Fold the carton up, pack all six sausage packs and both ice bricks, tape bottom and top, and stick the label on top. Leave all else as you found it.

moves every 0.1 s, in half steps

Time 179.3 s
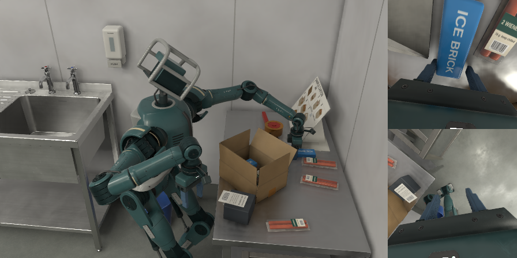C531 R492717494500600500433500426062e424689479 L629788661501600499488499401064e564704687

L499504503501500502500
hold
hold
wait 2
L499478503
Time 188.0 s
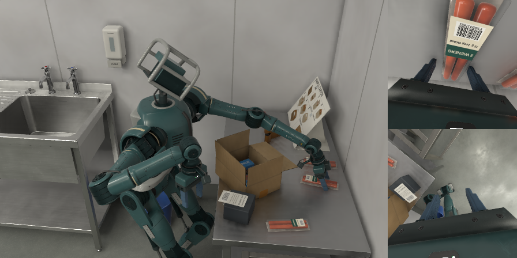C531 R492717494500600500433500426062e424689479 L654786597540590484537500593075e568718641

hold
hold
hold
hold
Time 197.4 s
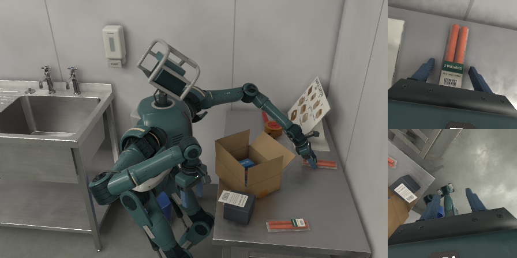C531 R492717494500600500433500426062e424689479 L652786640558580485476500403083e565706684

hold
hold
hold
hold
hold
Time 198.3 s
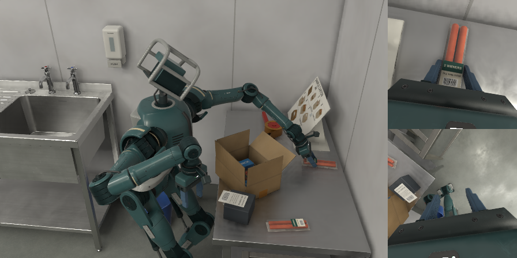C531 R492717494500600500433500426062e424689479 L652786640557581485476500403051e565706684

hold
hold
L501482502
L501452502501500502490
L498408497
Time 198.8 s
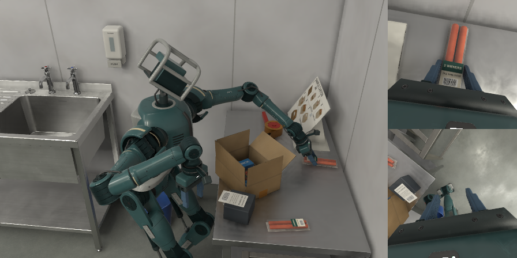C531 R492717494500600500433499426062e424689479 L652782640557581486476500403051e565704686

L492380496503504501500
L481372493514524507500
L470376491529544514500
L462378489538558521500e492446498
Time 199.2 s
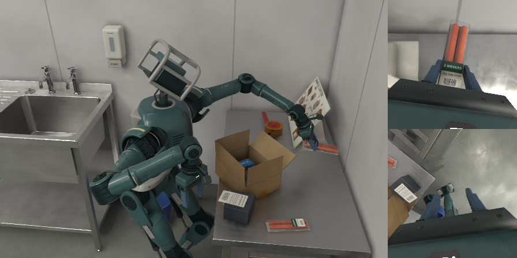C531 R492717494500600500433499426062e424689479 L648756639551585486460509409051e562694691

L456378488542566523500e498442482
L452378489543568522500e501444473
L450382490543570522500e499444467
L436390487539570522500
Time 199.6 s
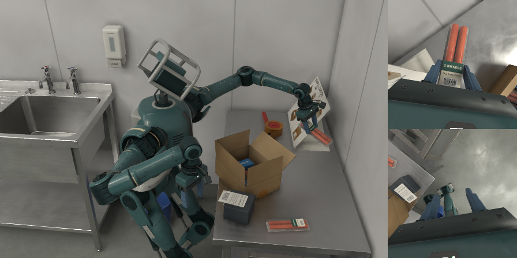C531 R492717494500600500433499426062e424689479 L638731637532595495421524444051e561682687

L420404481532572522500
L397436475523576523500
L379466470517578525500
L372490470514578524500
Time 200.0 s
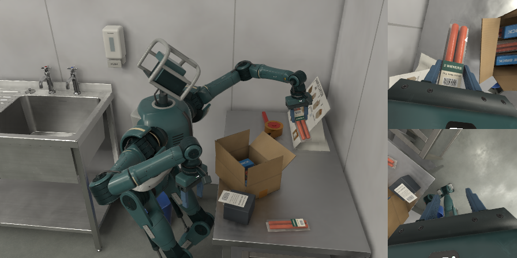C531 R492717494500600500433500426062e424689479 L617717633516599500401516498051e559675687

L371500468512580526500e488494518
L369506469513580527500e493492507
L367504470513578527500e497492499
L369504472512578526500e502494489
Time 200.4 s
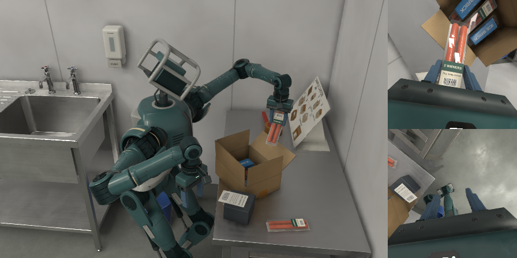C531 R492717494500600500433500426062e424689479 L589718626500600506416497553051e557674689

L370504471512576526500e505492482
L372504470509562521500e505486475
L379512473508546516500
L420542488504524509500
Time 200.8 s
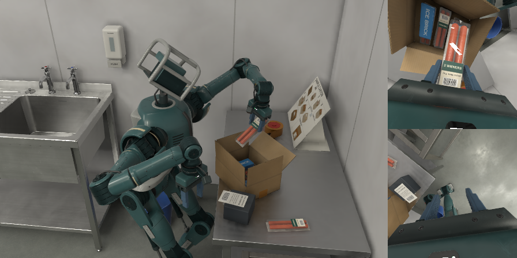C531 R492717494500600500433500426062e424689479 L563719620492598516449482584051e558672685

L465576502501508504500
L489594509
L493596512e508534509
L493594512e507530507
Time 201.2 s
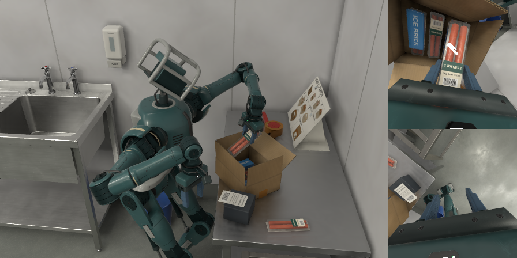C531 R492717494500600500433500426062e424689479 L558738621490598517452480586051e560678686

L493594512
L492594513
L490594514
L488590518
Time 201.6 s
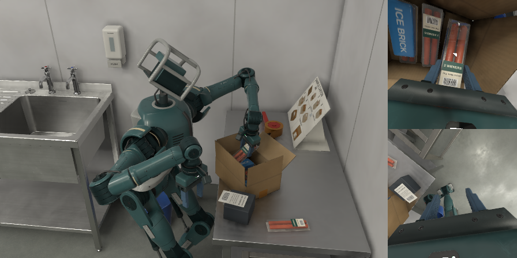C531 R492717494500600500433500426062e424689479 L556758624490598517452480586051e562687687

L489586519e505532504
L492566517
L499544513503500498510
L500524507505500497509
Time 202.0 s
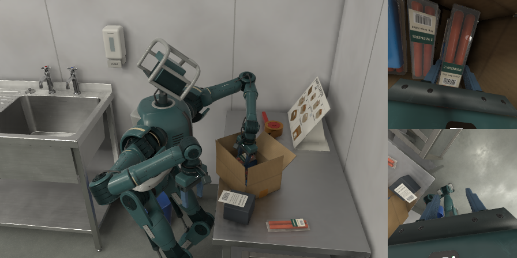C531 R492717494500600500433500426062e424689479 L554771627489598516453481586053e563692689

hold
hold
hold
hold
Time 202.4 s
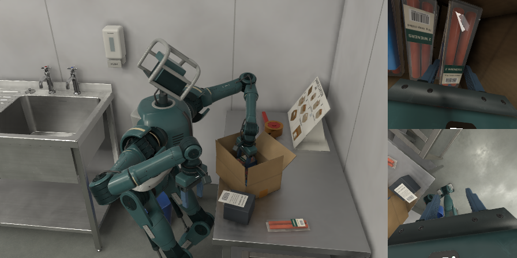C531 R492717494500600500433500426062e424689479 L554773627490598517452480586059e563692688

L504474495
L508452487500500500521
L522458471493502497500
L534482458489502495500
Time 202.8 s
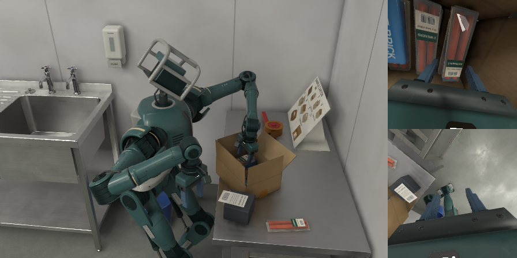C531 R492717494500600500433500426062e424689479 L557766624491598516453482586071e563690687

L542496455489502495500
L548500461488502493500e507496481
L556502475488504493500e501496497
L560506489488504493500
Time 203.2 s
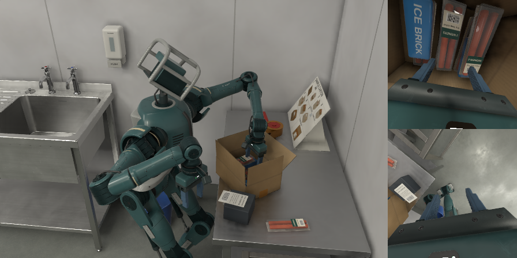C531 R492717494500600500433500426062e424689479 L565765616495600509453490588080e564689683

L560512501488502493500
L556514508488502493500
L544508516492500496500
L532502519496496498500
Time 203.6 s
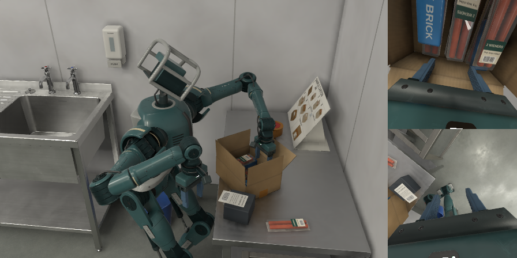C531 R492717494500600500433500426062e424689479 L579767618500600500455500589080e563692688

L523500521499490498500
L525500524500488500500
L524500525500488500500
L523500523500488500500
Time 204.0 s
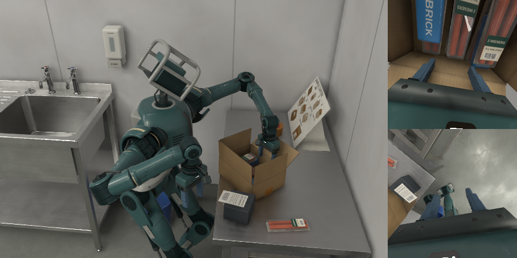C531 R492717494500600500433500426062e424689479 L584767622500600499449500586080e561693691

L520500520502490499500
L514500514502490499500
L497492502
L481484489
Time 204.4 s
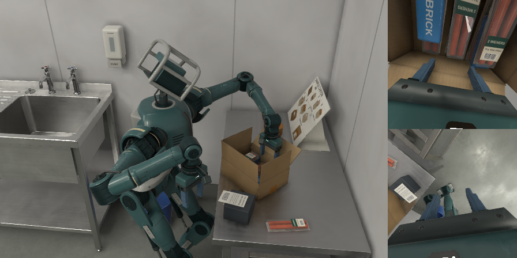C531 R492717494500600500433500426062e424689479 L586767625500600500443500582080e561693693

L481488486
L490496492
hold
hold
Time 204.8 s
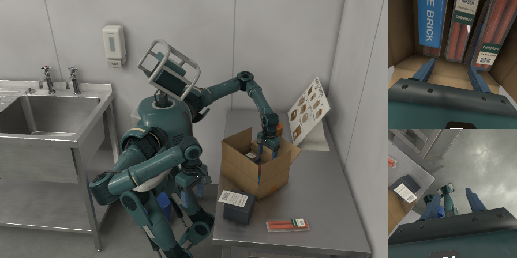C531 R492717494500600500433500426062e424689479 L583765623500600500443500582080e561692692

L500474500e497484502
L500442500
L495410496
L490392492
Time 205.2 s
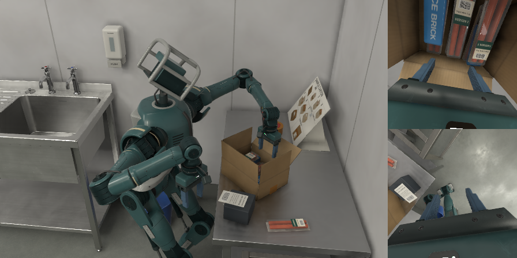C531 R492717494500600500433500426062e424689479 L583754623500600500443500582080e560688693

L488382489
L486386497e487456499
L484404537501494502500
L481424580501488502500
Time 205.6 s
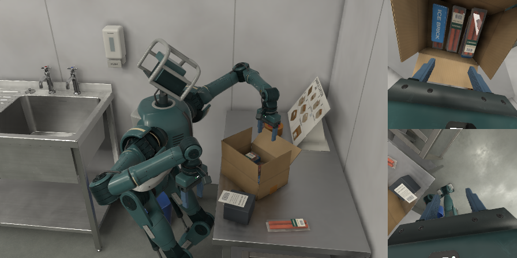C531 R492717494500600500433500426062e424689479 L580730625501600500442500581080e556681696

L473440604500486500500
L468448603500488500500
L470460585501490502500
L476474562501494502500
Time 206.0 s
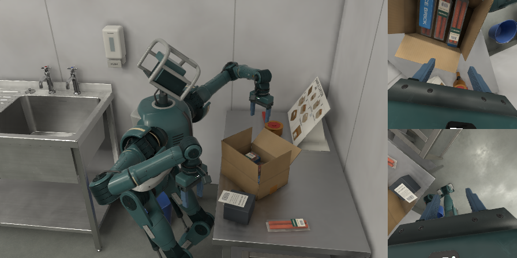C531 R492717494500600500433500426062e424689479 L573719645500600499435501576080e545687711

L486488533501496502500
hold
hold
hold
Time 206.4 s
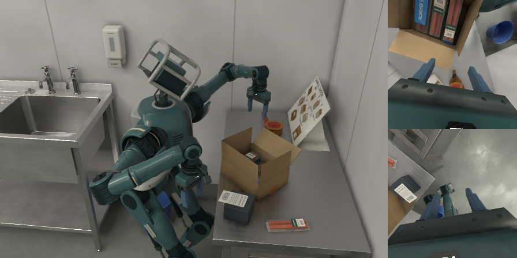C531 R492717494500600500433500426062e424689479 L572717649500600500434500575080e543688714

B500500501
B500498509
B499494523
B499489539
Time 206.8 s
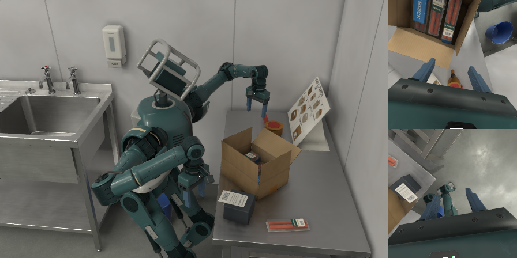C531 R495717494500600500435499424062e427689478 L570718652500600500431500573080e539688715

B499485552
B499483563
B499481569
B499481571
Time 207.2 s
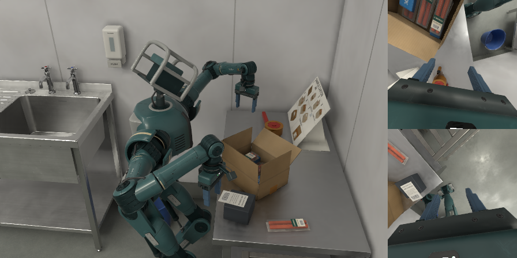C531 R512717497500600500449499414062e448689468 L557718665500600500420500559080e516688722

B500481569
L500500500 B500483562
B499486552
B499490538
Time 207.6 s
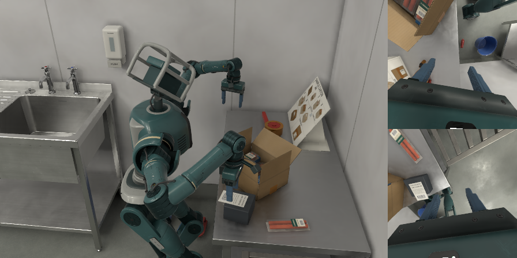C531 R529717503500600500466499406062e471689463 L542718677500600500410500544080e491689725

B499494523
hold
hold
hold
